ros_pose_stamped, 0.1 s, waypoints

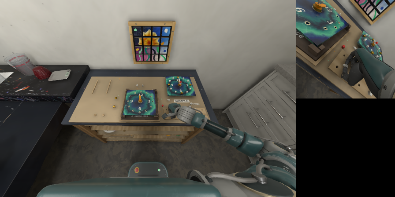R 448 -162 818, 0 0 -100, 99 14 0, 1, tips 17 34 106, 19 57 107, 7 45 63, -10 41 56, -22 41 51. Base. Head 0 54. Camera 125 -4 1454, 59 0 -81, 0 -100 0
pose: {position: {x: 0.4483, y: -0.1615, z: 0.8178}, orientation: {x: -0.658, y: -0.753, z: -0.001, w: 0.000}}
gripper: {position: 0.0014}
thumb: {thumb_x: 0.0175, thumb_y: 0.0343, thumb_z: 0.1061}
index: {index_x: 0.0185, index_y: 0.0568, index_z: 0.1075}
middle: {middle_x: 0.0066, middle_y: 0.0447, middle_z: 0.0628}
ring: {ring_x: -0.0102, ring_y: 0.0413, ring_z: 0.0565}
little: {little_x: -0.0216, little_y: 0.0413, little_z: 0.0509}
base: {forward: 0.0000, left: 0.0000, turn_left: 0.000}
head: {pan: -0.001, tilt: 0.941}

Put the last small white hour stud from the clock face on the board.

pose: {position: {x: 0.4481, y: -0.1624, z: 0.8183}, orientation: {x: -0.654, y: -0.756, z: 0.000, w: 0.000}}
gripper: {position: 0.0000}
thumb: {thumb_x: 0.0181, thumb_y: 0.0401, thumb_z: 0.1035}
index: {index_x: 0.0196, index_y: 0.0506, index_z: 0.1045}
middle: {middle_x: 0.0066, middle_y: 0.0448, middle_z: 0.0627}
ring: {ring_x: -0.0101, ring_y: 0.0433, ring_z: 0.0556}
little: {little_x: -0.0216, little_y: 0.0422, little_z: 0.0510}
base: {forward: 0.0008, left: 0.0005, turn_left: 0.001}
